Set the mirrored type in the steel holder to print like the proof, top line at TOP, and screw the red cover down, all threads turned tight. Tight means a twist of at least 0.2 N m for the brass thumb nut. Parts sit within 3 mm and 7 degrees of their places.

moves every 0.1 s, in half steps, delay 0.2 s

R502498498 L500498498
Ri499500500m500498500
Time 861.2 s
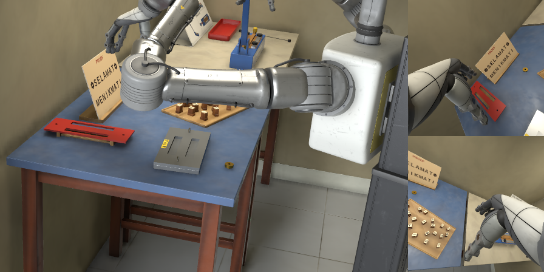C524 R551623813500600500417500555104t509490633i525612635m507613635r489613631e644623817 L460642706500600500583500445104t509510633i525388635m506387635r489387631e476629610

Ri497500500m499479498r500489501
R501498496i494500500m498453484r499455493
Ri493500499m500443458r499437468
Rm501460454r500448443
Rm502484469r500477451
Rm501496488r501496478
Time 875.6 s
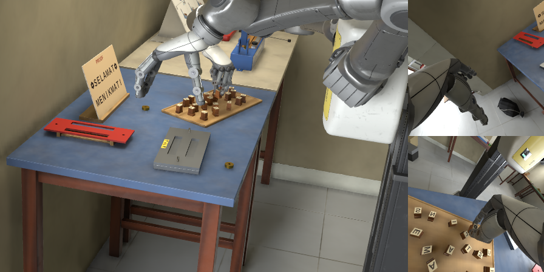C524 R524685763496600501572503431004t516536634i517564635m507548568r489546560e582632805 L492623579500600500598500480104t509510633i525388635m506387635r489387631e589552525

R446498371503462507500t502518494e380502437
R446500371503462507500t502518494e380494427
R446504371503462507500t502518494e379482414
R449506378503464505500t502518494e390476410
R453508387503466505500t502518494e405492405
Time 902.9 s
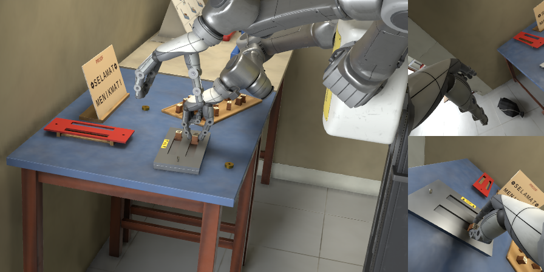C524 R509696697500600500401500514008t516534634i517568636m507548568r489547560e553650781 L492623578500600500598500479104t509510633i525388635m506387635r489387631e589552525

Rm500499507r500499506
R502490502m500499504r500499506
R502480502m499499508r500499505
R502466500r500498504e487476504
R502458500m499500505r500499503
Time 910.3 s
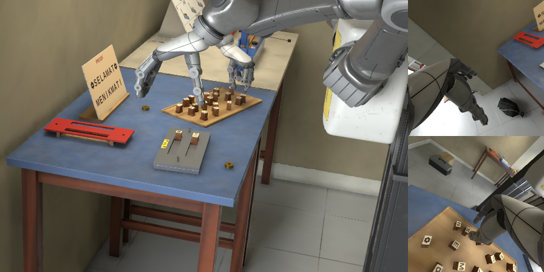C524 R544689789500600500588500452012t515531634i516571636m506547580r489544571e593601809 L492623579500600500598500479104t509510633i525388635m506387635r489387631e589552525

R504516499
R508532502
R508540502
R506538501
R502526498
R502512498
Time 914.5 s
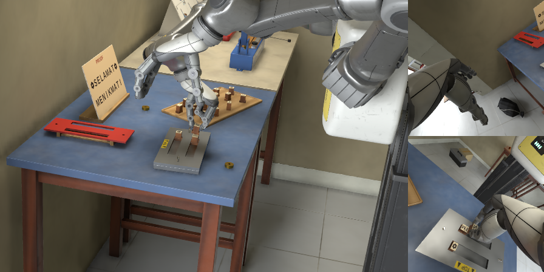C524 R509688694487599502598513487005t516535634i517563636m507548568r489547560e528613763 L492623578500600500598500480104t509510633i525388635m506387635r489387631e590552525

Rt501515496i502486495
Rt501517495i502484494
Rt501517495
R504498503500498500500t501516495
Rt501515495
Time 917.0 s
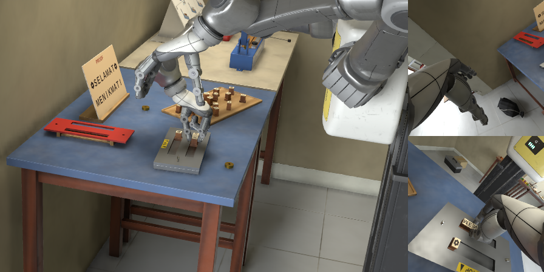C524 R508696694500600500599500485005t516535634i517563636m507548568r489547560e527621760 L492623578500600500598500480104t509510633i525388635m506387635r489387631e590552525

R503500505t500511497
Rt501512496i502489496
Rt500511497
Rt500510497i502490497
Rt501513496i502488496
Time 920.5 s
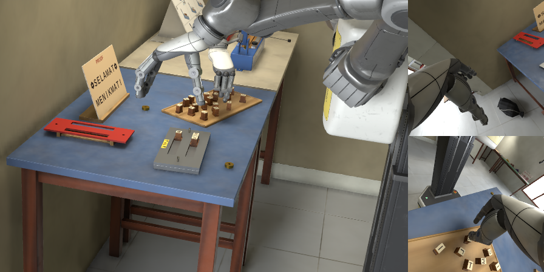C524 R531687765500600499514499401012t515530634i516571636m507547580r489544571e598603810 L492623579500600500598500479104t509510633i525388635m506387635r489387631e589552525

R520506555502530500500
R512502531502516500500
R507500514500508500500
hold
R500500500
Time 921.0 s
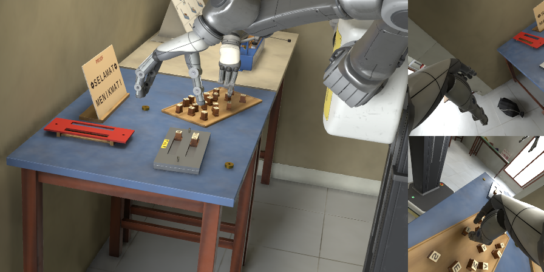C524 R536689778500600500489500401012t515530634i516571636m507547580r489544571e609599811 L492623579500600500598500479104t509510633i525388635m506387635r489387631e589552525

hold
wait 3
R503496496
R501496494
hold
hold
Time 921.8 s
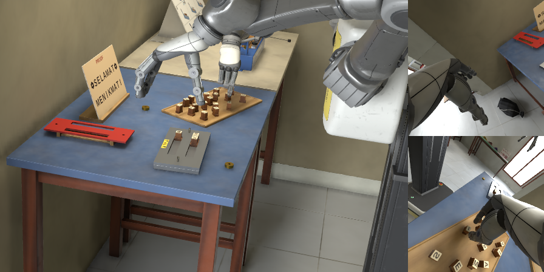C524 R536689778500600500489500401012t515530634i516571636m507547580r489544571e609599811 L492623579500600500598500479104t509510633i525388635m506387635r489387631e589552525

hold
R503514496
R505532495
R505540495
R505538497
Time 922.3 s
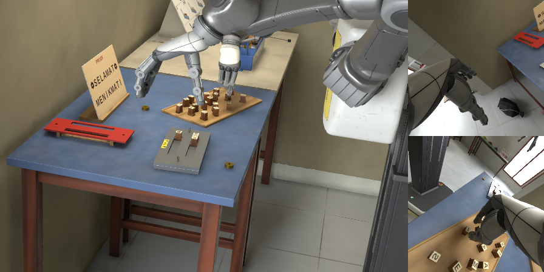C524 R536691777500600500489500401012t515530634i516571636m507547580r489544571e608601811 L492623579500600500598500480104t509510633i525388635m506387635r489387631e589552525

R503526496
R502512498
R502502498
hold
hold
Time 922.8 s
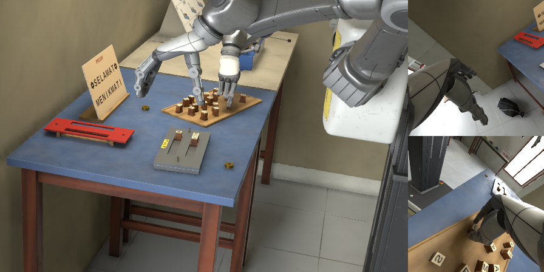C524 R536698777500600500489500401012t515530634i516571636m507547580r489544571e607604811 L492623579500600500598500479104t509510633i525388635m506387635r489387631e589552525

hold
Rt500504500i500495500
Rt501505500i501494500
Rt501505500i501493500
Rt501505500
Rt500503499i500495498
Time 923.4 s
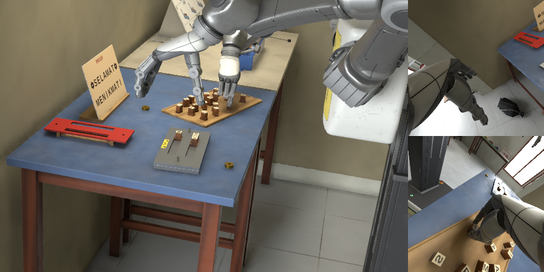C524 R536698777500600500489500401006t516534634i517566636m507547580r489544571e607604811 L492623579500600500598500479104t509510633i525388635m506387635r489387631e589552525

Rt501510497i502489496m500500497r500500498
R502490500t501515495i502485494r500500497
R502476500t501516495i502485495m500500496r500500497
R502460498t501517494i502484494m500500497r500500497
R502452498t502518494m500500497r500500497
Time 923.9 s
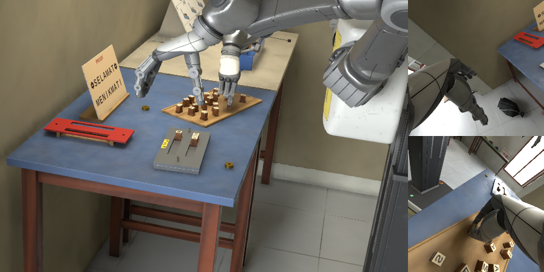C524 R536696777500600500489500401004t516536634i517563635m507547577r489544568e608603811 L492623579500600500598500479104t509510633i525388635m506387635r489387631e589552525

R498456487500494500500t501517494i503483494m500500497r500500497
R490472467500484500500t501517494m500500497r500501497
R481486441502470502500t501517494m500500497r500501497e455510499
R474488417501458504500t501517494m500500497r500501497e430514494
R468486396501448504500t501516494m500500497
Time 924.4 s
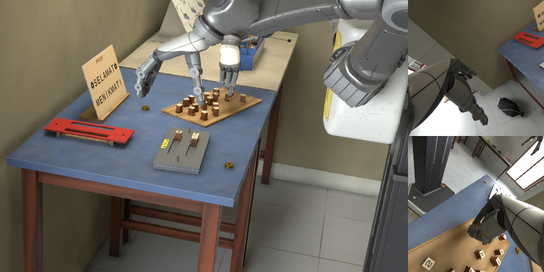C524 R534687771499600500500500400003t516536634i517564635m507547572r489545563e605601811 L492623579500600500598500480104t509510633i525388635m506387635r489387631e589552525

R463486380503440505500t501516495m500500497r500501498
R460488374503436505500t501516495m500501498
R461492372503436505500t501517494m500501498r500502499
R461494372505436505500t501517494
R461498372505436505500t501517495
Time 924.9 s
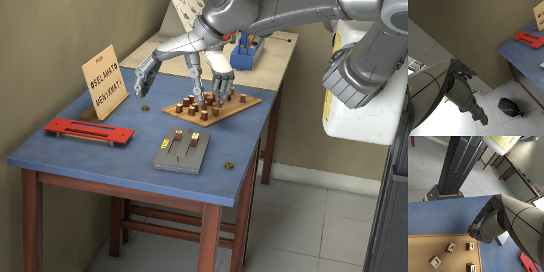C524 R524685740494600501552504415004t516536634i517563635m507548568r489546560e576608805 L492623579500600500598500480104t509510633i525388635m506387635r489387631e590553525

R461500372505436505500t501517495
R463504372505436505500t501517495e362514393
R464506376507438506500t501517495i503484494
R466508387507442506500t501516495
R472508405505452505500t501515495i502485494
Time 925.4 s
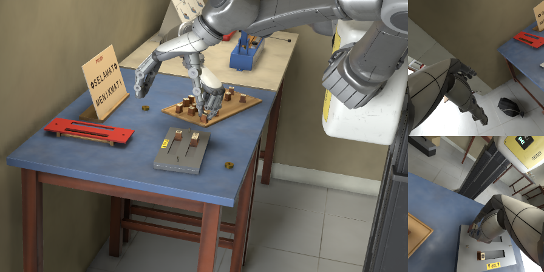C524 R513686707489599502590510458004t516536634i518563635m507548568r489547560e540612780 L492623579500600500598500480104t509510633i525388635m506387635r489387631e590552525

R480506429504466503500t501514495
R488504457504478503500t501514495i502486495
R496502479502488502500t501516495i502485495
R500500492500494502500t501517494i502484494
Rt501517494
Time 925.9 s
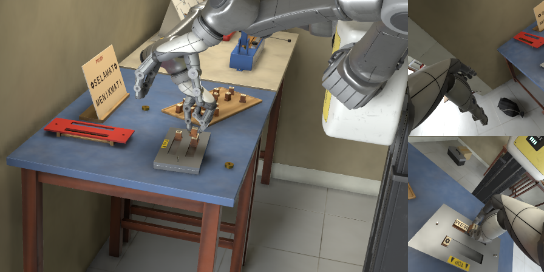C524 R508688690487599502598513486004t516536634i517563635m507548568r489547560e526614760 L492623578500600500598500479104t509510633i525388635m506387635r489387631e590552525

Rt501517494
Rt501517494i503483493
Rt501517494
Rt501517494
Rt501517495i503483494
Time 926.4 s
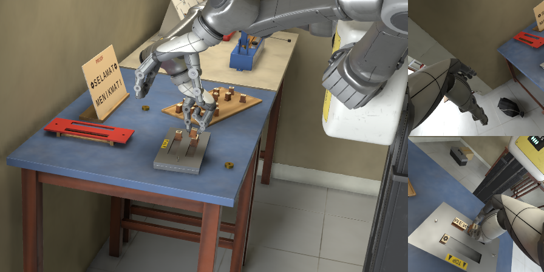C524 R508688689486599502598514487004t516536634i517563635m507548568r489547560e526614759 L492623578500600500598500480104t509510633i525388635m506387635r489387631e590552525

R503500505t501517495
Rt501517495
Rt501517494
Rt501517494
Rt501516494
R502500502t501516495
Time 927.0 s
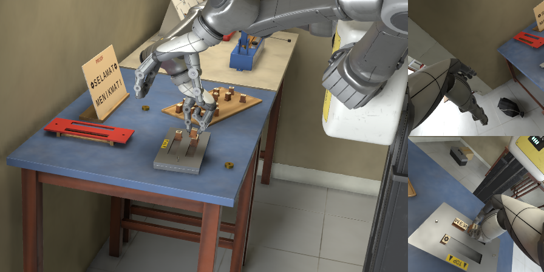C524 R508688690486599502598514487004t516536634i517564635m507548568r489547560e526614760 L492623578500600500598500479104t509510633i525388635m506387635r489387631e590552525

R502508502500504500500t501516495
R504518501500506500500t501517494
R504522503t501517494
R504520503t501517494
R505514503t501517494
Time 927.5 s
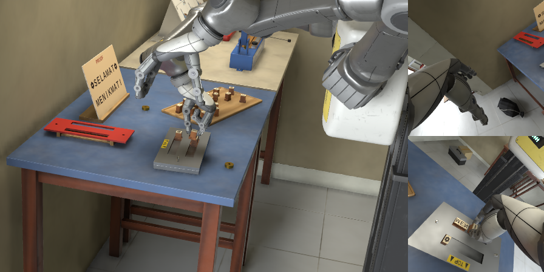C524 R508691690487599502598514485004t516536634i517563635m507548568r489547560e526616760 L492623578500600500598500479104t509510633i525388635m506387635r489387631e590552525

R508510502t501517494
R508508502t501517494
R506508501t501517494
R502506502497500493500t501517494
R497504505497500485500t501517494
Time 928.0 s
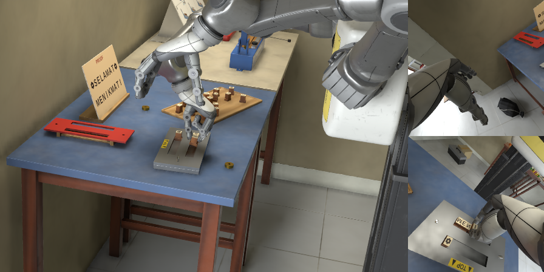C524 R509694690487599502598514485004t516536634i517564635m507548568r489547560e527618760 L492623578500600500598500480104t509510633i525388635m506387635r489387631e590552525

R495504505498500481500t501517494
R495506503497500483500t501517494
R500504502498500489500t501517494
R502500502t501517494
Rt501517494
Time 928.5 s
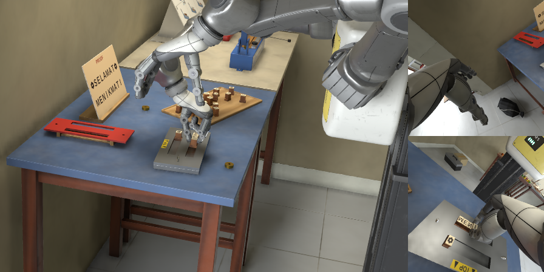C524 R508696690500600500599500485004t516536634i517564635m507548568r489547560e526622758 L492623578500600500598500480104t509510633i525388635m506387635r489387631e590552525

Rt501517494
Rt501513496i502487495
Rt500504499i501496499
Rt500499500i500501500
hold
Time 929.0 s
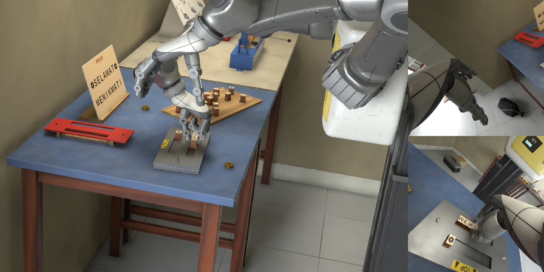C524 R508696690500600500599500485004t516536634i517564635m507548568r489547560e526622757 L492623578500600500598500479104t509510633i525388635m506387635r489387631e590552525

hold
Rt500499500i500501500
Rt500498500i500502500
Rt500498500
Ri500502500m500500501r500499501
Ri499502500m500499505r500498505
R502496502m500497506r500497507
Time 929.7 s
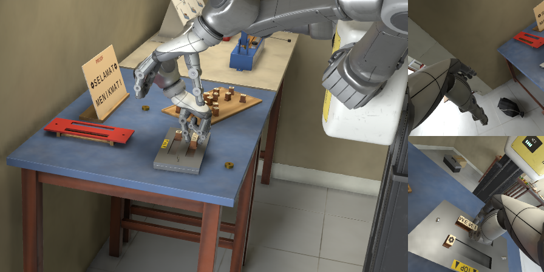C524 R508696691500600500599500485009t516532634i517567636m507548568r489547560e526622758 L492623578500600500598500479104t509510633i525388635m506387635r489387631e590552525

R502488502m500499507r500497507
R502476500r500499506
R502464500m499500504
R503458505500498500500m499500502
R509468518500486500500m500500502r500500501
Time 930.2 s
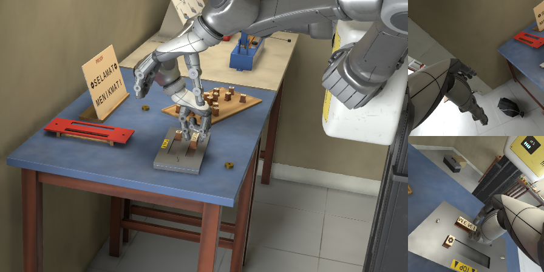C524 R508693690500600500599500485010t516532634i516569636m507546576r489543570e526620758 L492623578500600500598500479104t509510633i525388635m506387635r489387631e590552525

R511482535500470500500m500500502
R517492558500450500500
R521492576500434500500m500501502
R527492591502420500500
R529492600502412500500e515440526
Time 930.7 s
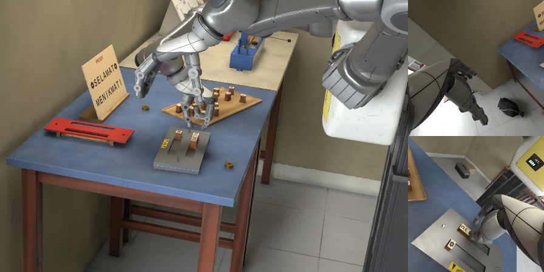C524 R510687699500600499599500512009t516532634i516569636m507546579r489544571e527614762 L492623578500600500598500479104t509510633i525388635m506387635r489387631e590552525

R530494604502408498500e520424531
R528494606502408498500e531432541
R528498606502408500500e541448549
R530502606502408500500
R530502604502408500500
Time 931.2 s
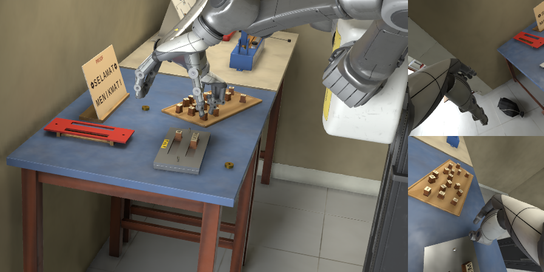C524 R517686725500600499561501579010t516532634i516569636m507547580r489544571e535598773 L492623578500600500598500480104t509510633i525388635m506387635r489387631e590552525

R530504604502410500500
R527506597502414500500
R525508587502422500500
R521506567502440500500
R515504548502458500500
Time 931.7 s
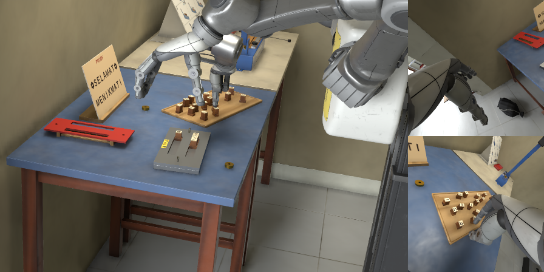C524 R524687751500600499485501599010t516532634i516569636m507547580r489544571e557588792 L492623579500600500598500479104t509510633i525388635m506387635r489387631e590552525

R509502528502474500500
R505502515500488500500
R503500505500496502500
hold
hold
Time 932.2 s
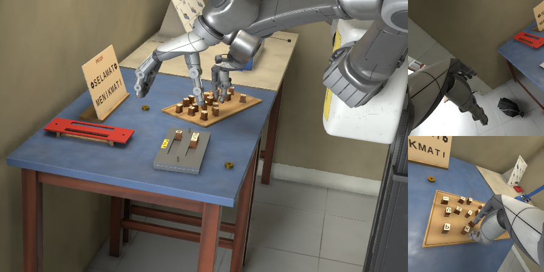C524 R526689761500600500458501591010t516532634i516569636m507547580r489544571e568586798 L492623579500600500598500479104t509510633i525388635m506387635r489387631e589552525

hold
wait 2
R500500498
hold
hold
R502498500
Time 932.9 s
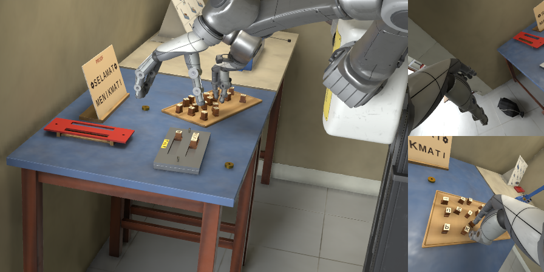C524 R526689761500600500458500591010t516532634i516569636m507547580r489544571e568586798 L492623579500600500598500479104t509510633i525388635m506387635r489387631e589552525

hold
R502500500
R500516502
R498532502
R496540501
R498538502
R500526500
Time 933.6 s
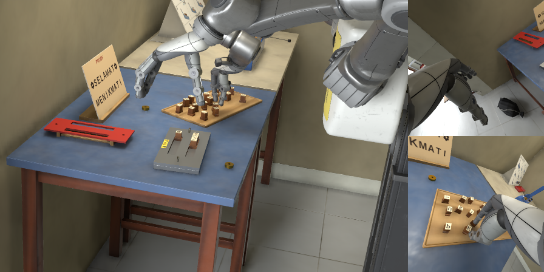C524 R525693761500600500458500591010t516532634i516569636m507547580r489544571e565590797 L492623579500600500598500480104t509510633i525388635m506387635r489387631e589552525

R502512500
hold
hold
hold
Ri500497500
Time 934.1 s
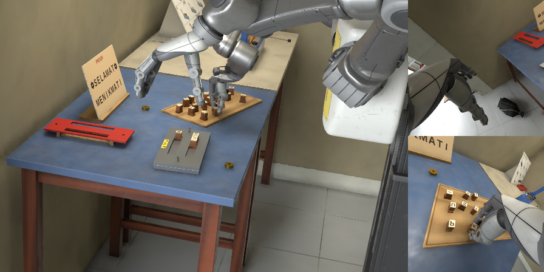C524 R525698761500600500458500591010t516532634i516569636m507547580r489544571e564592797 L492623579500600500598500479104t509510633i525388635m506387635r489387631e590552525

Rt501503501i501494500
Ri501494500
Rt501504500
Ri500496499
Rt501510497i501490497m500500498r500500498
R502496498t501515495i502484494m500500496r500500497
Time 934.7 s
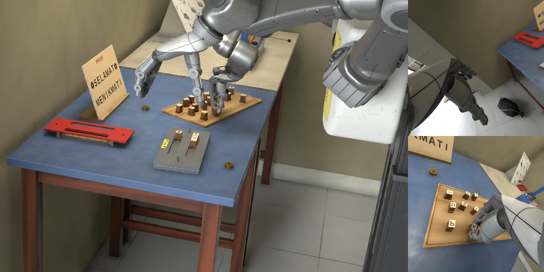C524 R525698761500600500458500591006t516534635i517565636m507547580r489544571e564592797 L492623579500600500598500479104t509510633i525388635m506387635r489387631e590552525

R502484498t501514495r500500497
R502468500t501514496m500500497r500500497
R502456500t501515496m500500497r500500497
R501452496500502500500t501517495i503483494m500500497r500500497
R498464481500514500500t502517494m500500497r500500497
